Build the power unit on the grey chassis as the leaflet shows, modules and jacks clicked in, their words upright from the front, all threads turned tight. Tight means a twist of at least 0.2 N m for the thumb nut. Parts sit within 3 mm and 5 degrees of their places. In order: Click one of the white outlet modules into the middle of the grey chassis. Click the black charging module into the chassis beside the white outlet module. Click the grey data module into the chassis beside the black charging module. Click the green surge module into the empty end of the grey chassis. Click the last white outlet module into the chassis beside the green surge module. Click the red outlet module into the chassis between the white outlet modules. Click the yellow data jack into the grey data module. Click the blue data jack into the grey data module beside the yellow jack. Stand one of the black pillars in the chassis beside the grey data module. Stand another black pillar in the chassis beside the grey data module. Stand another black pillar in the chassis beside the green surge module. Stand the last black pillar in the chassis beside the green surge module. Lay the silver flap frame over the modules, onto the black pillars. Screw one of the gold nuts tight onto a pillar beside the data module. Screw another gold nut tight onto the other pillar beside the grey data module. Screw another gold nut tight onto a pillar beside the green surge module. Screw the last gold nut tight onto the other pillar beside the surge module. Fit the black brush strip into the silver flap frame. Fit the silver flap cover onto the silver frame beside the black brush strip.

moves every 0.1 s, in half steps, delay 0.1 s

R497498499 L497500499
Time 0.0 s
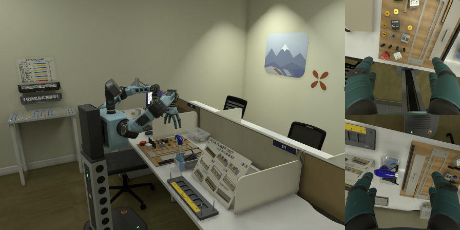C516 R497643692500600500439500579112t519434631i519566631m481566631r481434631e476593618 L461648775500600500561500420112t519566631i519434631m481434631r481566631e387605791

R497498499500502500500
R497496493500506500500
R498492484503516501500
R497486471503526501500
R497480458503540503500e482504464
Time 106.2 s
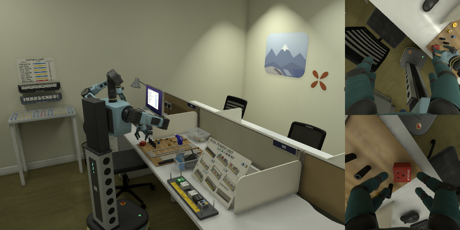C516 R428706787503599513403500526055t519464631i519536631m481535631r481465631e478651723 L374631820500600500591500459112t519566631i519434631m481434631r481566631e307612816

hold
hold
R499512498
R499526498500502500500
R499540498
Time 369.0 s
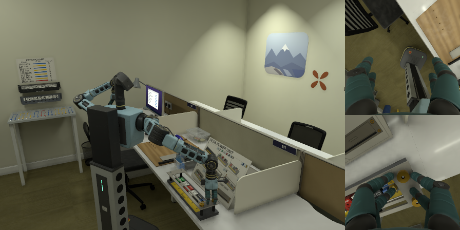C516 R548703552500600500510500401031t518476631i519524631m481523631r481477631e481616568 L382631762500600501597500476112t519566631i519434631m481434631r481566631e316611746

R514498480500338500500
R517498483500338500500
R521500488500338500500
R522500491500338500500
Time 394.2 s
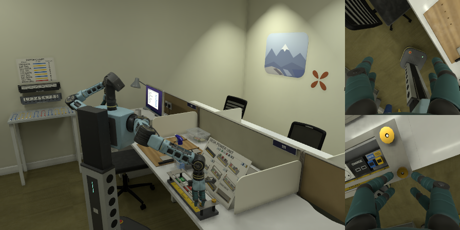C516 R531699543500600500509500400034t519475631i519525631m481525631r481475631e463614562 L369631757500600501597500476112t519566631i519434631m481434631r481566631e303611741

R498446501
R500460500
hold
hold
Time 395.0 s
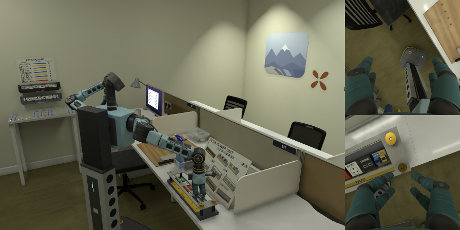C516 R531690543500600500509500400034t519475631i519525631m481525631r481475631e461610562 L369631757500600501597500476112t519566631i519434631m481434631r481566631e303611741

B516510500
B529518500
B539524500
B548529500
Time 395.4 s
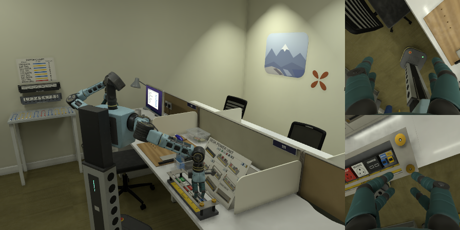C516 R531690551500600500509500400034t519475631i519525631m481525631r481475631e461610569 L369631765500600501597501476112t519566631i519434631m481434631r481566631e303611748

B553532501
B556534501
B556534500
B553532500
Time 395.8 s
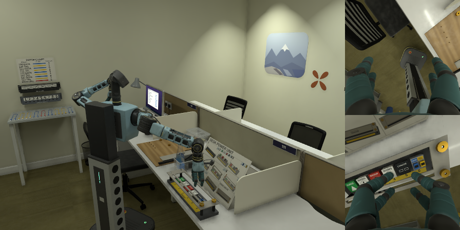C516 R533690578500600500509500400034t519475631i519525631m481525631r481475631e463610594 L370631791500600501597500476112t519566631i519434631m481434631r481566631e304611772

B546529500
B538524500
B527517500
R497502493502500499500 B515509500
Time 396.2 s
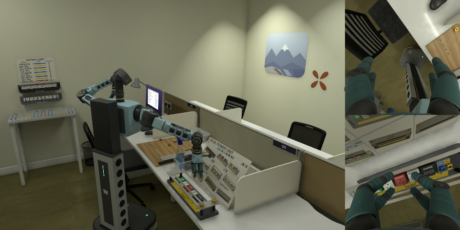C516 R533689600500600499509499400034t519475631i519525631m481525631r481475631e464610616 L371632813500600500597500476112t519566631i519434631m481434631r481566631e305611795

hold
hold
hold
hold
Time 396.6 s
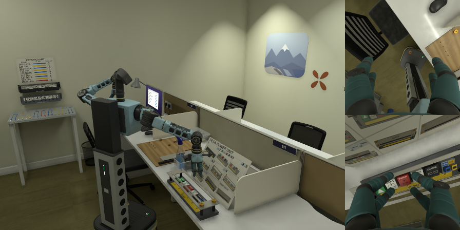C516 R533690601500600500509500400034t519475631i519525631m481525631r481475631e463610621 L371631814500600501597500476112t519566631i519434631m481434631r481566631e305611799

hold
hold
hold
hold
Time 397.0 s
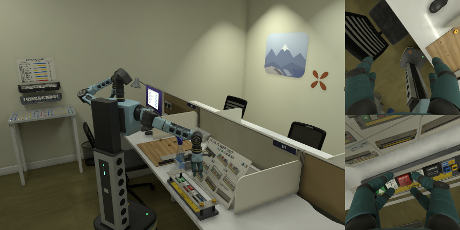C516 R534690602500600500509500400034t519475631i519525631m481525631r481475631e464610621 L371631815500600500597500476112t519566631i519434631m481434631r481566631e305611799

R502486516500496500500
R504470539500490500500
R509448567500478500500
R512432592500468500500
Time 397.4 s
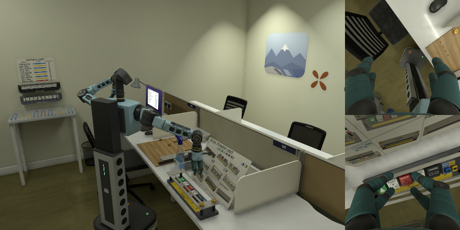C516 R534688605500600500512500401034t519475631i519525631m481525631r481475631e463609621 L371631815500600501597501476112t519566631i519434631m481434631r481566631e305611799

R514414615500458500500
R516402631500450500500
R519394643501444502500
R518392647503442501500
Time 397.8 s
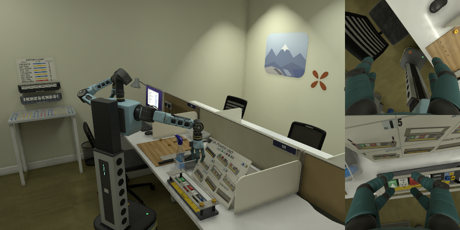C516 R537675622501600499533499406034t519475631i519525631m481525631r481475631e462603622 L371631815500600501597501476112t519566631i519434631m481434631r481566631e305611799

R520394651503442501500
R520402655503442501500
R520414662503442501500
R520430668501442502500
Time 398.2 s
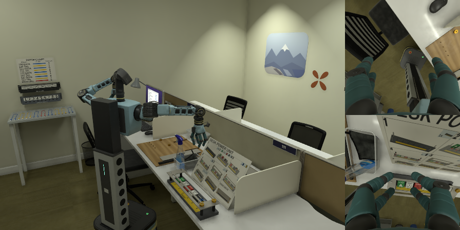C516 R540658645501600499560499420034t519475631i519525631m481525631r481475631e466598624 L371631815500600501597501476112t519566631i519434631m481434631r481566631e305611799

R521450676503442501500
R519470681503442501500e604516537
R509490683503442501500
R494506685502442499500
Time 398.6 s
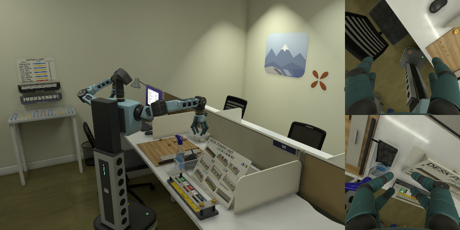C516 R544651672500600499582500443034t519475631i519525631m481525631r481475631e478596629 L371631815500600501597501476112t519566631i519434631m481434631r481566631e305611799

R473522680502442499500
R452534675502442499500
R433546665503442501500
R418552658504442500500
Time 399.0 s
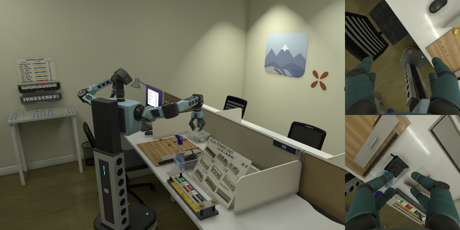C516 R540654699500600498595499470034t519475631i519525631m481525631r481475631e495602637 L371631815500600501597501476112t519566631i519434631m481434631r481566631e305611799

R409556651504442500500
R403558649504442500500
R403560647503442501500
R403560647503442501500
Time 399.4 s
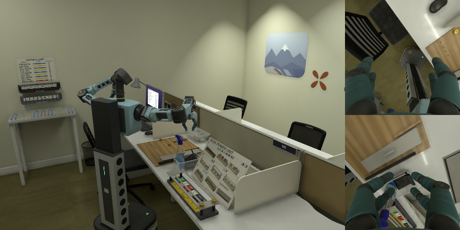C516 R527663723500600499600500501034t519475631i519525631m481525631r481475631e508613648 L371631815500600501597501476112t519566631i519434631m481434631r481566631e305611799

R403560647503444501500e553636649
R401558648503444501500
R401558648502444499500e516592663
R400558646502442499500e501570663
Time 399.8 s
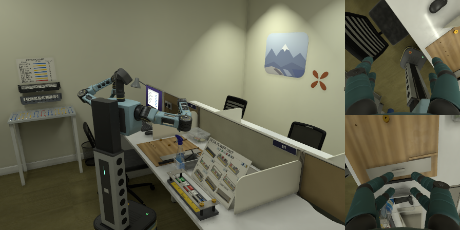C516 R513672746499600499595501531034t519475631i519525631m481525631r481475631e518634669 L371631815500600501597501476112t519566631i519434631m481434631r481566631e305611799

R400558646502442499500e491542658
R402558645504442499500e478530654
R402558645504442499500e465522653
R404560645504442499500
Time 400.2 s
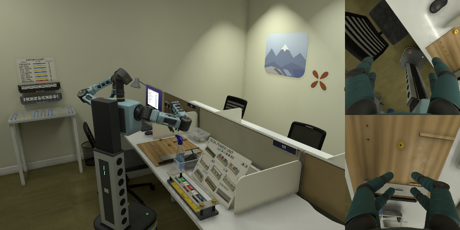C516 R498682769500600499581501558034t519475631i519525631m481525631r481475631e518643695 L371631815500600501597501476112t519566631i519434631m481434631r481566631e305611799

R404560645504442499500
R405562642502442499500
R408564639504444500500
R415568629504446500500
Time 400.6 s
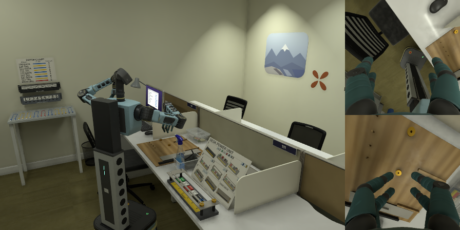C516 R483691792500600498560502580034t519475631i519525631m481525631r481475631e509646718 L371631815500600501597501476112t519566631i519434631m481434631r481566631e305611799

R430576607504452500500
R448580580504460499500
R469576548504474499500
R485566523
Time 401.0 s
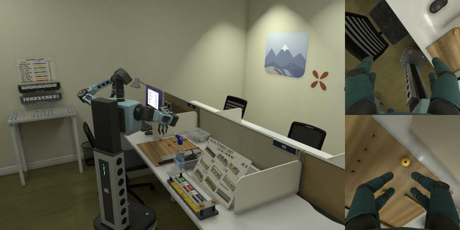C516 R472703809500600498538502593034t519475631i519525631m481525631r481475631e495648735 L371631815500600501597500476112t519566631i519434631m481434631r481566631e305611799

R497544508
R502526499
hold
hold
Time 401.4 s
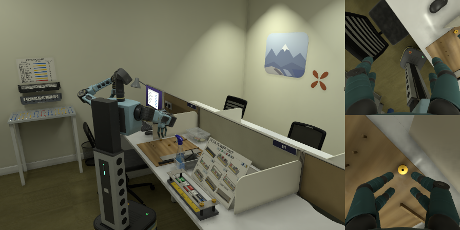C516 R471710811500600499534501594034t519475631i519525631m481525631r481475631e491650738 L371631815500600501597500476112t519566631i519434631m481434631r481566631e305611799

hold
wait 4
R502498495
hold
hold
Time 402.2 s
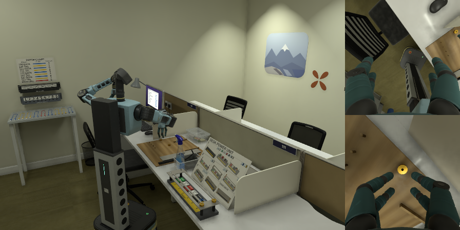C516 R471710811500600500534500594034t519475631i519525631m481525631r481475631e491650737 L371631815500600500597500476112t519566631i519434631m481434631r481566631e305611799

hold
hold
R501512497
R501524497
R501538497
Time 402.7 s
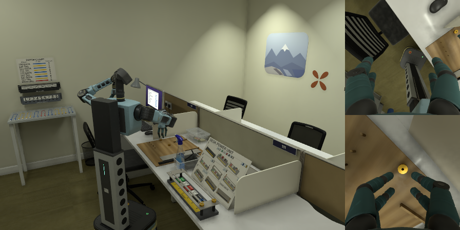C516 R471711811500600500534500594034t519475631i519525631m481525631r481475631e491651737 L371631815500600500597500476112t519566631i519434631m481434631r481566631e305611799

R501544497
R501542497
R501532497
R501520497503500501500
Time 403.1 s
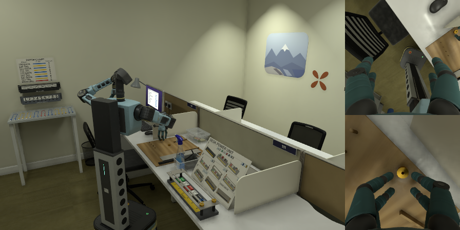C516 R472717811500600499534501594034t519475631i519525631m481525631r481475631e489653737 L371631815500600500597500476112t519566631i519434631m481434631r481566631e305611799

hold
hold
hold
hold
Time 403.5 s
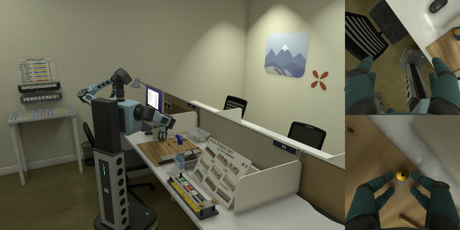C516 R472719811500600500534500594034t519475631i519525631m481525631r481475631e489654737 L371631815500600500597500476112t519566631i519434631m481434631r481566631e305611799

Rt500511500i500489500m500489500r500511500
Rt500504499i500494498m500495499r500504499
Rt500504500i500496500m500497500r500503500
Rt500501500i500499500m500495500r500504500
Rt500500501i500501500m500496500r500503500
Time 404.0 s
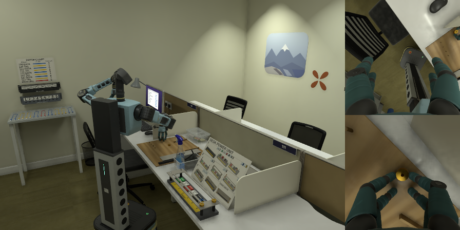C516 R472719811500600500534500594023t519480631i519519631m481519631r481481630e489654737 L371631815500600500597500476112t519566631i519434631m481434631r481566631e305611799

Rm500496500r500504500
Rt500502499i500497499m500499500r500501500
Rt500508497i500490497m500493497r500507497
Rt500512496i500483495m500486495r500513495
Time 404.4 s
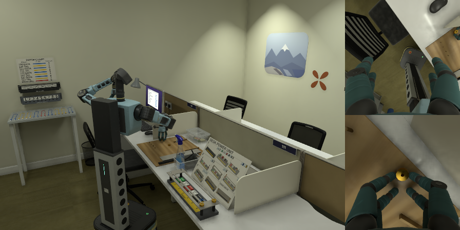C516 R472719811500600500534500594023t519480632i519520631m481515631r481484631e489654737 L371631815500600500597500476112t519566631i519434631m481434631r481566631e305611799

Rt500513495i500481493m500484493r500516493
Rt500511496m500489495r500511496
Rt500512496i500481493
hold
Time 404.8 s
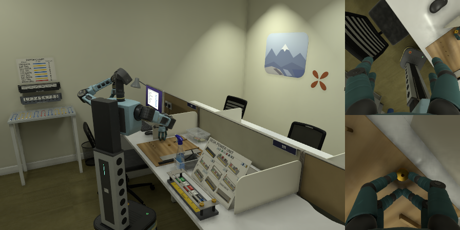C516 R472719811500600500534500594018t519483631i519518631m481505627r481493627e489654737 L371631815500600500597500476112t519566631i519434631m481434631r481566631e305611799

hold
R499482498
R500462496
R499436487
R497420475
R493420449
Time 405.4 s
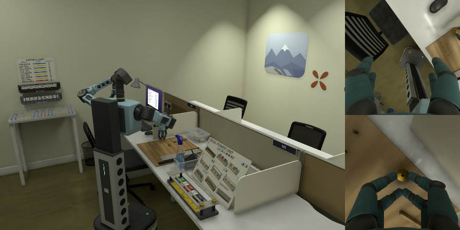C516 R472715811500600500534500594018t519483631i519518631m481505627r481493627e491653736 L371631815500600500597500476112t519566631i519434631m481434631r481566631e305611799

R490430424
R488452408
R487474406
R488488419
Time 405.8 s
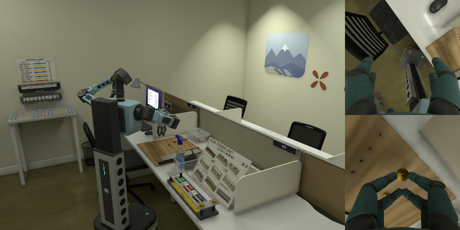C516 R470704802500600501534499594018t519483631i519518631m481506627r481493627e498652730 L371631815500600500597500476112t519566631i519434631m481434631r481566631e305611799

R491496437
R495498459
hold
R500500489
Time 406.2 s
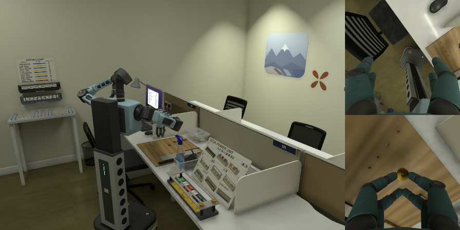C516 R468702791500600501534499594018t519483631i519518631m481506627r481493627e503654723 L371631815500600500597500476112t519566631i519434631m481434631r481566631e305611799

hold
hold
B500500499
B496505491
B489513475
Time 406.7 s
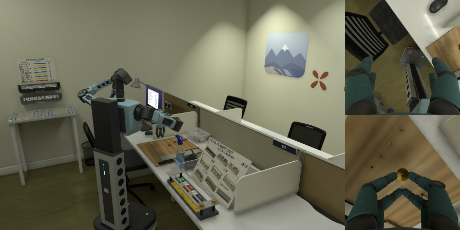C516 R468702790500600500534500594018t519483631i519518631m481506627r481493627e503654722 L371631815500600500597500476112t519566631i519434631m481434631r481566631e305611799

B482522457
B477529443
B474535434
B473537430
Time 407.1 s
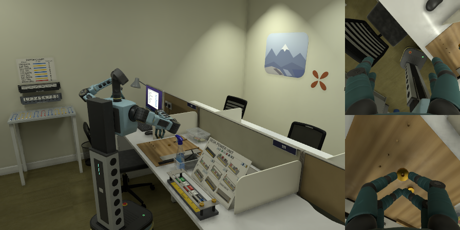C516 R467702781500600500544500590018t519483631i519518631m481506627r481493627e495654709 L373631816500600501594501466112t519566631i519434631m481434631r481566631e305611807

Rt500511496i500480491 B474535433
R500500500 B477529442
B482522456
B489513474
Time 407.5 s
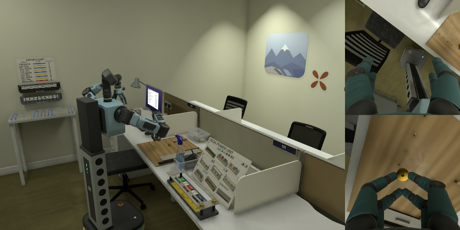C516 R462702766500600500560500580018t519483631i519518631m481506627r481493627e476654691 L376631819500600500586500449112t519566631i519434631m481434631r481566631e308611822

hold
hold
hold
hold
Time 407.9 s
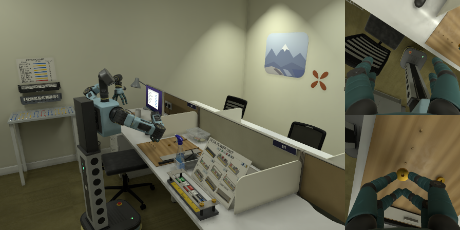C516 R461702762500600500563500577018t519483631i519517631m481506627r481493627e471654686 L377631819500600500583500445112t519566631i519434631m481434631r481566631e310611825

hold
R497476497500494500500
R500452496500486500500
R502420489500470500500
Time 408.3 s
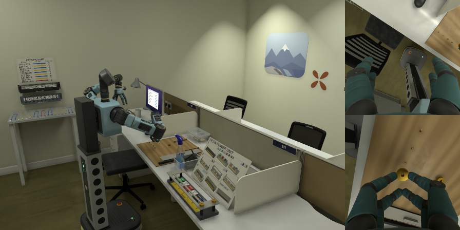C516 R460702762500600500563500578018t519483631i519517631m481506627r481493627e471654687 L377631819500600501583500445112t519566631i519434631m481434631r481566631e309611825

R503398473500454500500e528446489
R503394435500438500500e538434453
R506404393500426500500e543424411
R507432353498418501500e536428366
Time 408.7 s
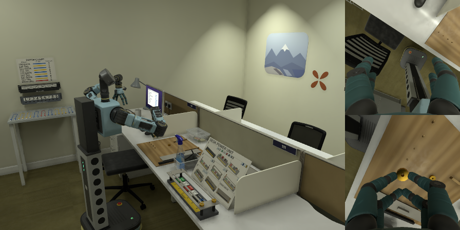C516 R461689759500600501546499589018t519483631i519517631m481506627r481493627e475647685 L377631819500600500583500445112t519566631i519434631m481434631r481566631e309611825

R511460330498416501500
R517482317496414501500
R523494315496414501500
R532498316496414501500
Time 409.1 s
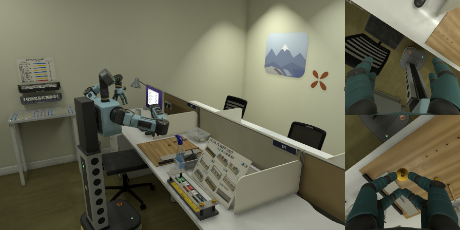C516 R462680736501600502504498600018t519483631i519517631m481506627r481493627e478638662 L377631818500600500583500445112t519566631i519434631m481434631r481566631e309611825

R539500318496414501500
R548500320498414501500
R555500322497414499500
R560500322497414499500
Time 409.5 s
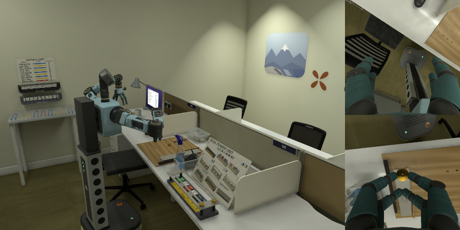C516 R468680708500600501459499591018t519483631i519517631m481506627r481493627e468629631 L377631818500600500583500445112t519566631i519434631m481434631r481566631e309611825

R561498324497414499500
R561498324497414499500
R561498324497414499500
R561500324497414499500e389448457
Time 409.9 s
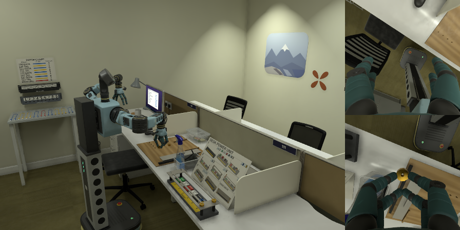C516 R477680682499600501423499564018t519483631i519517631m481506627r481493627e447615612 L377631818500600500583500445112t519566631i519434631m481434631r481566631e309611825

R561504326497414499500e409468471
R559516336499418498500
R550534352499424498500
R538552387499436498500
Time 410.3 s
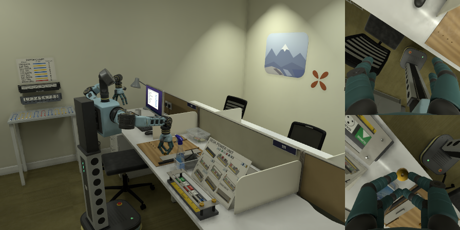C516 R487681655499600501403499523018t519483631i519517631m481506627r481493627e431608606 L377631818500600500583500445112t519566631i519434631m481434631r481566631e309611825

R524566424497448497500
R514570458497466499500
R505562481
R502544493
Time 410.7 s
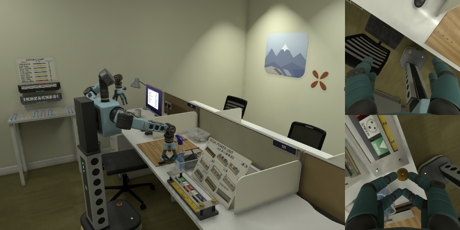C516 R492690640499600501400499493018t519483631i519517631m481506627r481493627e429608606 L377631818500600501583500445112t519566631i519434631m481434631r481566631e309611825

hold
hold
R496502501499500498500t500510497
hold
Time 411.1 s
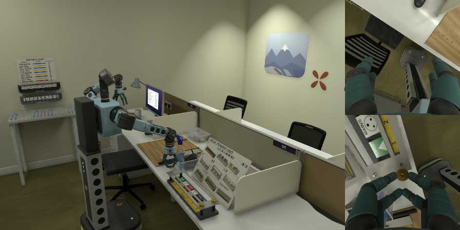C516 R492695639499600500401499489018t519483631i519517631m481506627r481493627e431609606 L377631818500600501583500445112t519566631i519434631m481434631r481566631e309611825

hold
R498506494500488500500
R498514488500476500500
R497520482500466500500
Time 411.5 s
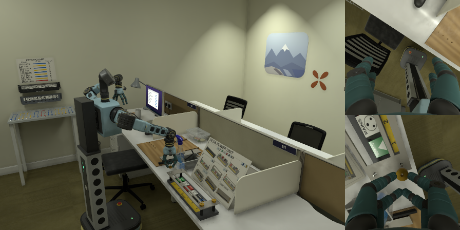C516 R492696639500600500401500489018t519482631i519517630m481506627r481493627e431609606 L377631818500600501583500445112t519566631i519434631m481434631r481566631e309611825

R497522482499464498500
R499518486499472498500
R497516493
R499512496
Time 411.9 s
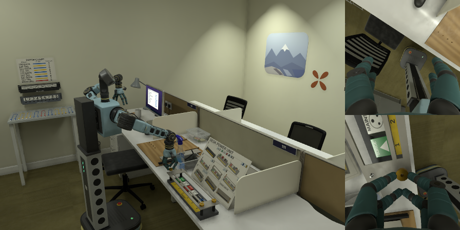C516 R492699637500600500404500471018t519482631i519517630m481506627r481493627e432609606 L377631818500600501583500445112t519566631i519434631m481434631r481566631e309611825

R497512499
R497512499500500500500
R497514499
hold
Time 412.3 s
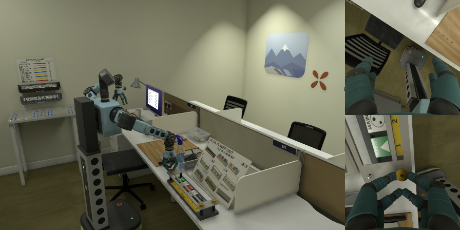C516 R492701637500600500405500468018t519482631i519516630m481506627r481493627e432609606 L377631818500600501583500445112t519566631i519434631m481434631r481566631e309611825

Rt500512496i500483493
hold
hold
R499504498
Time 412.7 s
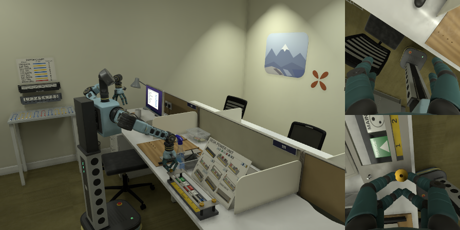C516 R492701637500600499405500468018t519481631i519515629m481506627r481493627e433609606 L377631818500600501583500445112t519566631i519434631m481434631r481566631e309611825

R498498501
R496494501
R494490502
hold
